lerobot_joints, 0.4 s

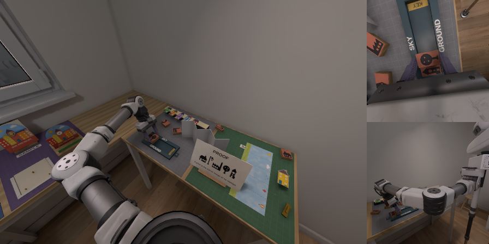R joints -56 86 87 79 75 98 106, 767 114 46, -22 -26 -94, -76 65 0, 55. Torso joints 588. Base. Camera 254 -9 587, 75 -9 -65, -11 -99 0
{"j1.pos": -55.9, "j2.pos": 86.0, "j3.pos": 86.7, "j4.pos": 78.7, "j5.pos": 75.4, "j6.pos": 98.3, "j7.pos": 106.0, "grip.pos": 50, "t1.pos": 588.4, "forward.pos": 0.0, "left.pos": 0.0, "turn_left.pos": 0.0}

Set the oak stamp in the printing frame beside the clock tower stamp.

{"j1.pos": -55.7, "j2.pos": 85.1, "j3.pos": 87.5, "j4.pos": 77.8, "j5.pos": 76.4, "j6.pos": 97.5, "j7.pos": 107.0, "grip.pos": 41, "t1.pos": 588.5, "forward.pos": 0.0, "left.pos": 0.0, "turn_left.pos": 0.0}
